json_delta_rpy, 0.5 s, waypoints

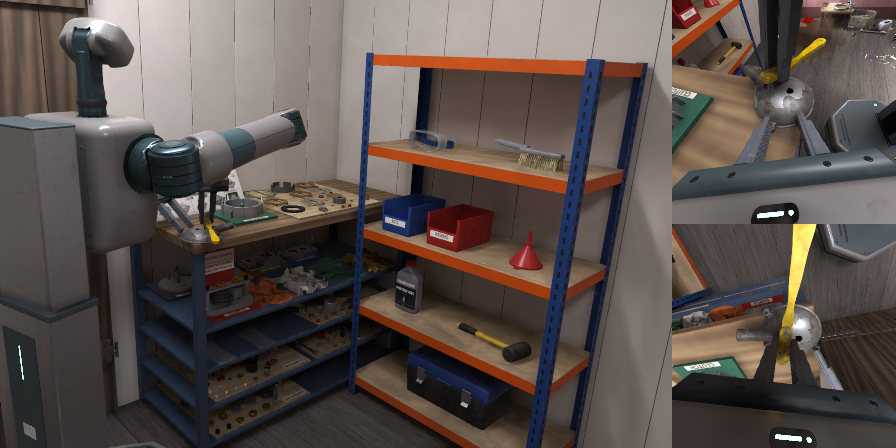R 579 148 929, 16 23 -96, -79 61 1, 21. L 567 236 890, 9 -74 -67, -99 -13 1, 47. Base. Camera -822 -1152 1470, 84 47 -28, 50 -86 4

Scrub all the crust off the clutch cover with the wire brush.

{"right": {"position": {"x": -9.0, "y": -25.0, "z": -12.4}, "rotation": {"roll": 1.2, "pitch": 1.0, "yaw": -0.4}, "grip": 0.00}, "left": {"position": {"x": -1.9, "y": -0.2, "z": -10.0}, "rotation": {"roll": 1.1, "pitch": -0.2, "yaw": -0.4}, "grip": 0.36}, "base": {"forward": 0.0, "left": 0.1, "turn_left": 0.0}}
